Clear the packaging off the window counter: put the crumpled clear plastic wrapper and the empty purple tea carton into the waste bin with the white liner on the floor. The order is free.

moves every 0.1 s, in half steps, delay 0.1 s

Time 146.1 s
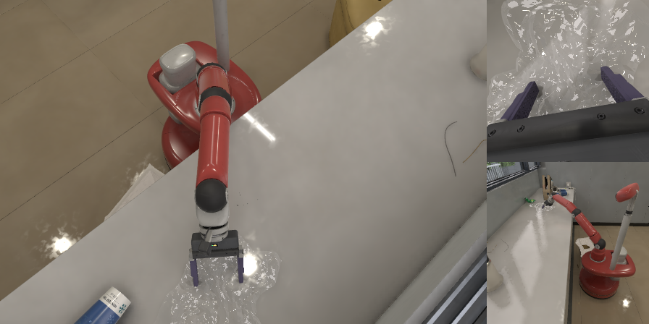C563 R486770303505570429400500493099e481755428

R500498502500500500490
R500498502500500500490
R501498504500500500490
R501498504500500500490
R500498502500500500490
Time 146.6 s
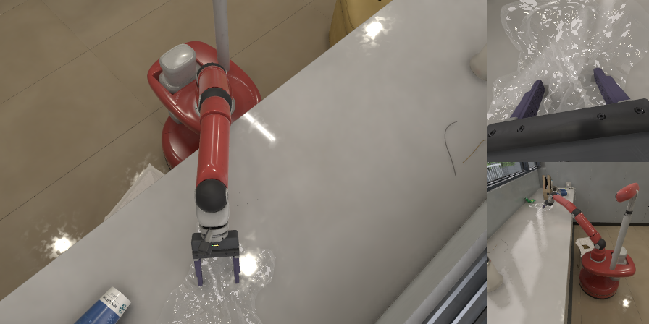C563 R486770303505571429400500493070e481755428

R500498502500500500490
R498498502500500500490
R501498504500500500490
R500498502500500500490
R500498502500500500490
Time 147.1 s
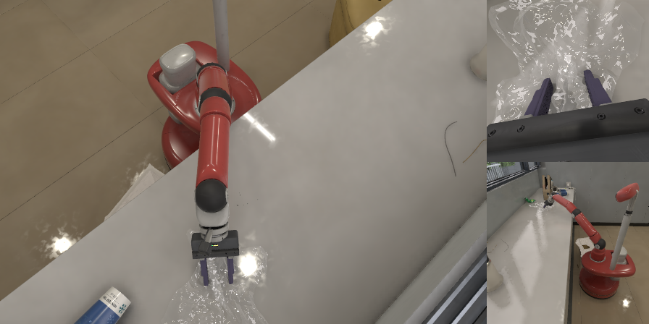C563 R486770303505571429400500493049e481755427

R498498502500500500490
R501498504500500500490
R501498504500500500490
R500498502500500500490
R500498502500500500490
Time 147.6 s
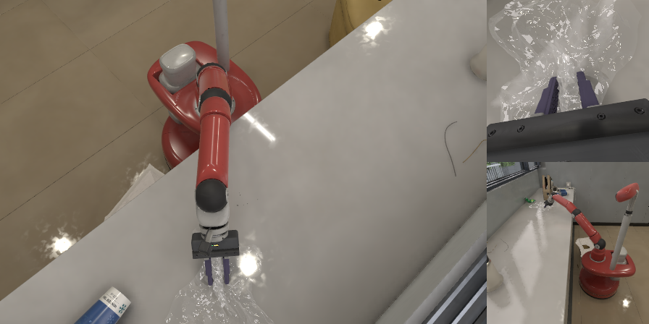C563 R486770303505571430400500493020e481756427

R500498502500500500490
R500498502500500500490
R498498502498500500495
hold
R501498504500500500500
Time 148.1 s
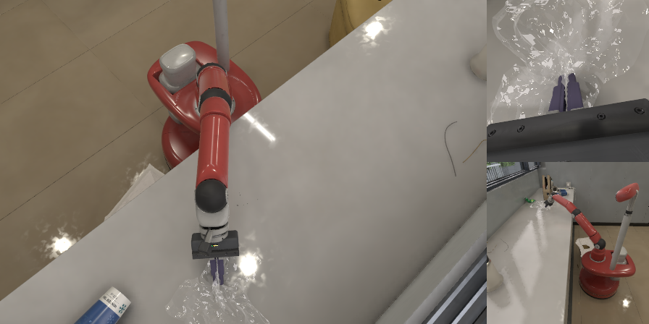C563 R486770303505570429400500493002e481756427

hold
hold
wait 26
R500488510
R499474520
R496452537
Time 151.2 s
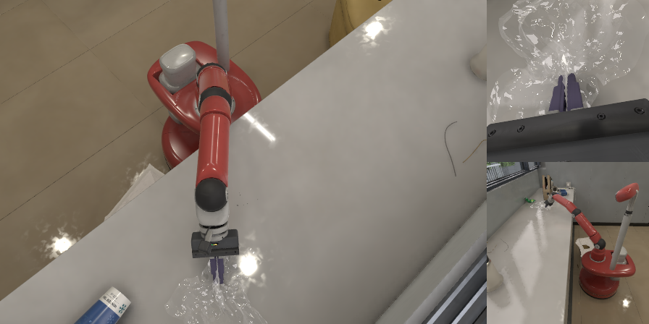C563 R486767305505571429400500493002e481754429

R492438550500502500500
R484426565500504500500
R473426573502506500500
R458432580504510499500
R446444582504514499500
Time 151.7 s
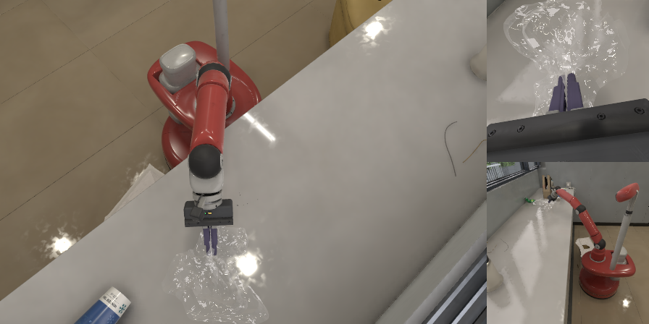C563 R480750321502571430400500497002e480740443

R438454583504518499500
R430460582504518499500
R430464582506518499500
R428468584506520499500
R431472586506520499500
